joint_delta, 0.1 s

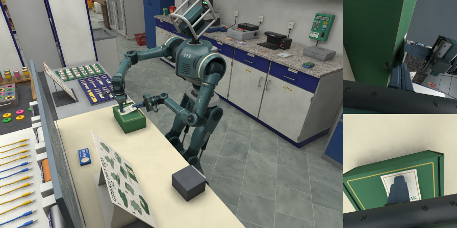R joints 84 18 -95 73 -94 82 -125, 534 -73 94, 0 0 -100, 0 -100 0, 0. L joints 28 13 -79 105 134 67 -9, 446 -74 95, 94 -29 -17, 18 0 98, 0. Torso joints 424. Base. Camera 885 1241 906, -40 -74 -54, -87 49 -1

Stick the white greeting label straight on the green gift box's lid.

R492496497490499494494500 L499500500501500501499515 B500500500
